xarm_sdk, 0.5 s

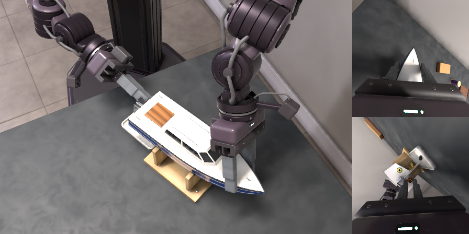R 463 266 74, 38 89 -27, -65 5 -76, 12. L 585 497 99, 50 27 -82, 85 -35 40, 56. Camera 915 474 781, -51 -16 -85, -31 95 1
right.set_servo_cartesian([463.0, 266.4, 74.3, -109.3, 36.7, -35.1])
right.set_gripper_position(97)
left.set_servo_cartesian([585.2, 496.9, 99.3, 153.9, -23.6, 78.5])
left.set_gripper_position(431)

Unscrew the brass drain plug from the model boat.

right.set_servo_cartesian([463.7, 266.3, 73.8, -108.1, 30.6, -32.5])
right.set_gripper_position(4)
left.set_servo_cartesian([585.3, 496.8, 98.8, 153.9, -23.6, 78.5])
left.set_gripper_position(383)
